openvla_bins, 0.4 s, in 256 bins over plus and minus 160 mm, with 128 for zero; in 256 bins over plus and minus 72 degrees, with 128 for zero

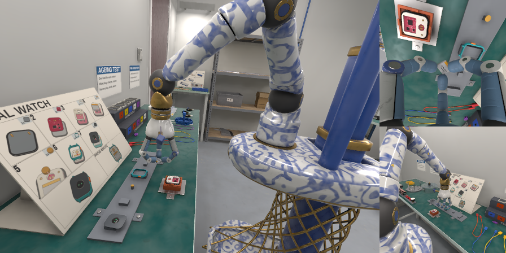R -102 111 592, -10 94 34, -93 -21 30, 19, tips 0 -18 133, 15 9 133, -14 8 133. Camera 1170, 9 -94 -33

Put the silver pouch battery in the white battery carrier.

161 137 103 124 175 146 8 128 128 128 128 128 128 128 128 128
